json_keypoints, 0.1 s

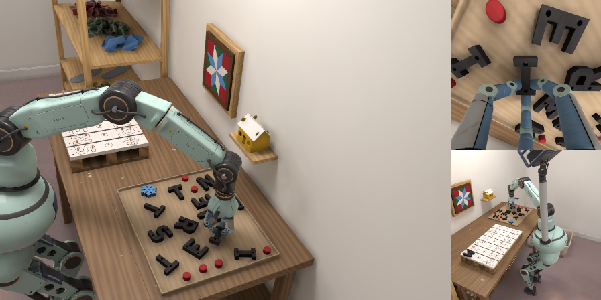R 496 -388 39, 0 0 -100, -21 98 0, 16, tips 0 -15 146, 13 7 146, -15 9 147. Base. Camera -41 -1250 1077, 42 70 -58, 88 -46 9
{"arm": {"points": [495.7, -388.4, 159.0, 499.8, -405.8, 39.0, 492.4, -370.8, 39.0], "thumb": [0.0, -15.2, 146.3], "index": [13.5, 7.2, 146.2], "middle": [-14.7, 8.7, 147.0]}, "base": [0.0, 0.0, 0.000]}

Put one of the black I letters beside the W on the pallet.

{"arm": {"points": [493.0, -364.8, 185.0, 495.4, -374.9, 65.0, 491.4, -354.5, 65.0], "thumb": [0.0, -8.1, 143.2], "index": [6.3, 4.1, 142.6], "middle": [-4.8, 1.9, 142.0]}}
